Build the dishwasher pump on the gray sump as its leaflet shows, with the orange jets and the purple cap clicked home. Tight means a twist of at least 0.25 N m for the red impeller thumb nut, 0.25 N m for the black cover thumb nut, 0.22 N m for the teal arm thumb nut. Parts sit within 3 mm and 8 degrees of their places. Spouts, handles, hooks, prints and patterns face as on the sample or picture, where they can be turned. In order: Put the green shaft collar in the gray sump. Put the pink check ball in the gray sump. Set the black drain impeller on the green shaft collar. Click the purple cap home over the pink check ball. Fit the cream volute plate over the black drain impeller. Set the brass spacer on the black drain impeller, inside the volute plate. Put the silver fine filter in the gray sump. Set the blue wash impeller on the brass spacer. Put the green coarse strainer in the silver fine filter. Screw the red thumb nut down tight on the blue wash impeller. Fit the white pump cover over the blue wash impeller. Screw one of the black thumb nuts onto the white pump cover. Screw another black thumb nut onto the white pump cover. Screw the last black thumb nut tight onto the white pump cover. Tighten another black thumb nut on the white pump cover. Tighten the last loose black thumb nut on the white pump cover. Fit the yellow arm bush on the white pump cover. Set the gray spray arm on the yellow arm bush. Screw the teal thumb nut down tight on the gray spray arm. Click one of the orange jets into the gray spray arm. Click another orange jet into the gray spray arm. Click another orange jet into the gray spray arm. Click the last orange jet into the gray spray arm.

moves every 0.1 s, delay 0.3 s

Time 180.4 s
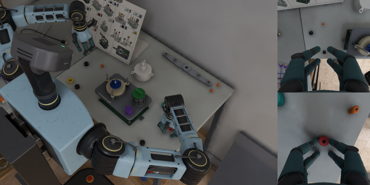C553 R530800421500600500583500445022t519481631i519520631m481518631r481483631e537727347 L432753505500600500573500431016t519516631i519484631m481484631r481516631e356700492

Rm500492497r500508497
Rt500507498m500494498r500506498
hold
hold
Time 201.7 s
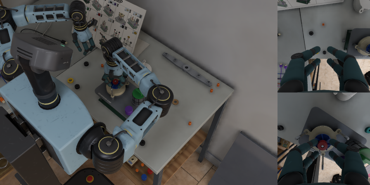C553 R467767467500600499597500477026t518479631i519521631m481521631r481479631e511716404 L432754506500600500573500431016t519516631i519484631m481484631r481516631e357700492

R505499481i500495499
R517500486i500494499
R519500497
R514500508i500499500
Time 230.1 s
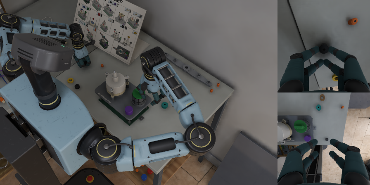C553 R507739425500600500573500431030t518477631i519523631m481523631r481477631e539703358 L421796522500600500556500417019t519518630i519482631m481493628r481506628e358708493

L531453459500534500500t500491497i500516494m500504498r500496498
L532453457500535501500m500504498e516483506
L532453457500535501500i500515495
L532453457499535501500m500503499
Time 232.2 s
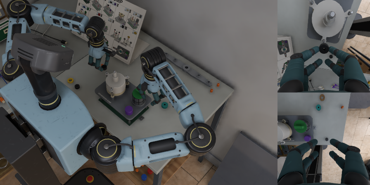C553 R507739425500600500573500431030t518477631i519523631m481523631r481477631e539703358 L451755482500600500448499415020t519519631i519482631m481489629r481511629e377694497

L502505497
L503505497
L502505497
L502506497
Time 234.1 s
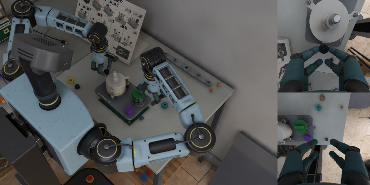C553 R507739425500600500573500432030t518477631i519523631m481523631r481477631e539703358 L453761481500600500448500415021t519519631i519481632m481490629r481510629e380695497

hold
Lt500501500
Lm500495501r500505501
Lm500494502r500506502
L496500501m500494502r500506502
L490501505
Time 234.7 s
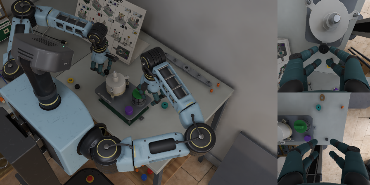C553 R507739425500600500573500432030t518477631i519523631m481523631r481477631e539703358 L453761481500600500448499415026t519521631i519479632m481485629r481514629e380695497

L484501502
L482500492m500498500r500502500
L490500486
L505500488r500501500
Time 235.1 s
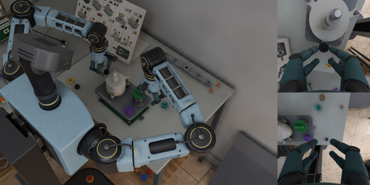C553 R507739425500600500573500432030t518477631i519523631m481523631r481477631e539703358 L451762482500600500448499415026t519521631i519479632m481480631r481520631e377696497

L516500488
L520500483i500503499
L523499488i500506498
L526499507i500510497
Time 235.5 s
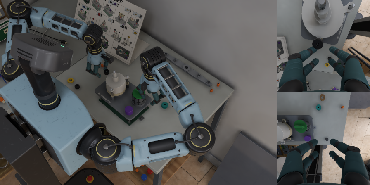C553 R507739426500600500573500432030t518477631i519523631m481523631r481477631e539703358 L450762479500600500448500414031t519521631i519474632m481479631r481521631e377696497

L518499521i500512497e514497500
L501499521i500505499e497499500
L486500517i500500501
L480500518501500499500i500498501
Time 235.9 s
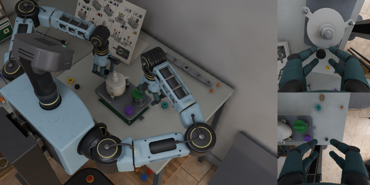C553 R507739425500600500573500431030t518477631i519523631m481523631r481477631e539703358 L458762479499600500448499415026t519521631i519479630m481479631r481521631e384695498

L477500511
L474501492t499492499
L481501478t499491498
L498500477t500497499
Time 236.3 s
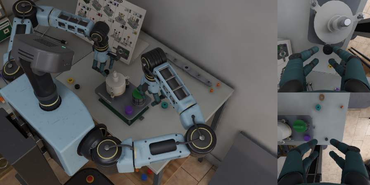C553 R507739424500600501573500431030t518477631i519523631m481523631r481477631e539703358 L453761484500600500448500415032t519527632i519480631m481479631r481521631e379696497

L512499481t500501500
L518499480
L521499488
L525499508i500509498e523497501
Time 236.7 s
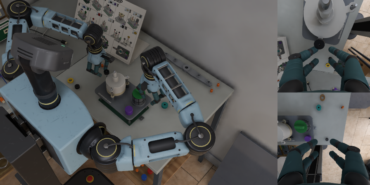C553 R507739426500600500573500432030t518477631i519523631m481523631r481477631e539703358 L450762480500600501448501415027t518520630i519477631m481479631r481521631e375696497

L518499521i500511498e515497500
L501500521i500505499e497500500
L486500517i500501500
L480500518i500499500
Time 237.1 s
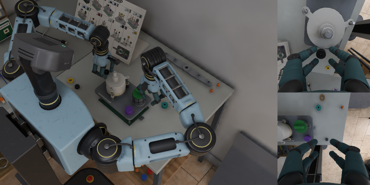C553 R507739425500600500573500431030t518477631i519523631m481523631r481477631e539703358 L458762479500600500448500415026t519521631i519479631m481479631r481521631e384695498

L477500511t499495499
L474501491t499492499
L481501478t499491498
L498500477t500496499
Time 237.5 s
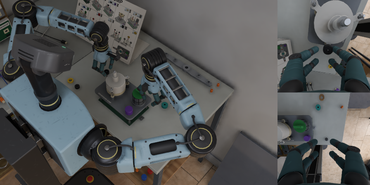C553 R507739424500600501573500431030t518477631i519523631m481523631r481477631e539703358 L453762484500600500448500415032t519528632i519480631m481479631r481521631e379696497

L512498481t501500500
L518499480t500502501
L521499488
L525500508i500509499e523497501
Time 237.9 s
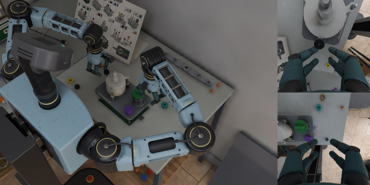C553 R507739426500600500573500432030t518477631i519523631m481523631r481477631e539703358 L450762479500600501448501415029t518519630i519474632m481479631r481521631e377696497

L518499521i500511499e514497500
L501499521i500505499
L486500517i500501500
L480500518i500499500
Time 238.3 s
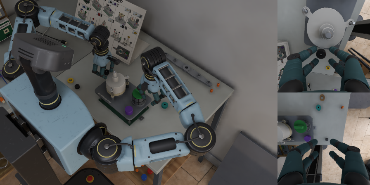C553 R507739425500600500573500431030t518477631i519523631m481523631r481477631e539703358 L458762479500600500448500415026t518521631i519479631m481479631r481521631e384695498

L477500511t500495499i500498500
L474500491t500492498
L481501478t500491498
L498500477t500496499
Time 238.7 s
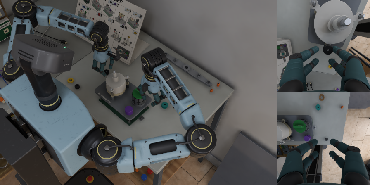C553 R507739424500600501573500431030t518477631i519523631m481523631r481477631e539703358 L453762484500600500448500415032t519528632i519480631m481479631r481521631e379696497

L512499481t499500500
L518499480t500502500
L521499488i500505499
L525500508i500509498
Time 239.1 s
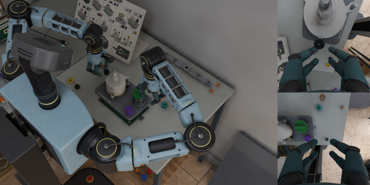C553 R507739426500600500573500432030t518477631i519523631m481523631r481477631e539703358 L450762480500600501448501415027t519519630i519476631m481479631r481521631e375696497

L518499521i500511498
L501500521i500505499e498500500
L486500517i500501500
L480500518t500499500
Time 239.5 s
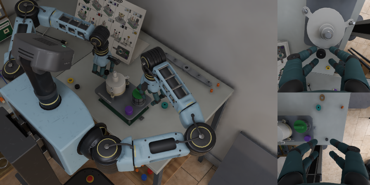C553 R507739425500600500573500432030t518477631i519523631m481523631r481477631e539703358 L457762478500600500448500415028t519521631i519477631m481479631r481521631e383695498

L477500511t499495500i500499501
L473501492t499492499
L481501478t499491499
L498500477t499496499
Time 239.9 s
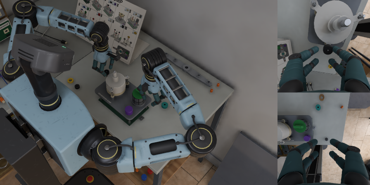C553 R507739424500600501573500431030t518477631i519523631m481523631r481477631e539703358 L454762484500600500448500415032t519528632i519480631m481479631r481521631e379696497

L512498481t500501500
L518499480
L518499483
L517500495i500509498e520495500
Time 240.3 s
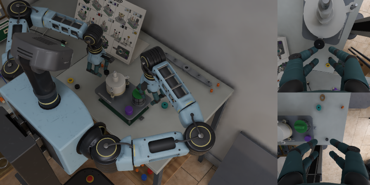C553 R507739426500600500573500432030t518477631i519523631m481523631r481477631e539703358 L450762479500600501448501415029t518520631i519474632m481479631r481521631e377696497

L513499505i500511497
L508499508i500509497
Li500502499
L501500503i500499501
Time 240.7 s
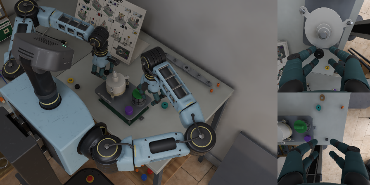C553 R507739425500600500573500432030t518477631i519523631m481523631r481477631e539703358 L456762476500600500448500415029t519521631i519476632m481479631r481521631e382695498

hold
Li500498501
L500499500
L504499507
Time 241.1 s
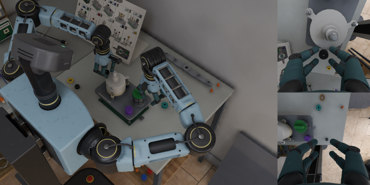C553 R507739425500600500573500431030t518477631i519523631m481523631r481477631e539703358 L457762478500600500448500415026t519521631i519479631m481479631r481521631e384694497

L507499514
L499500514
L487500510
L480500512
L477500516t499496499
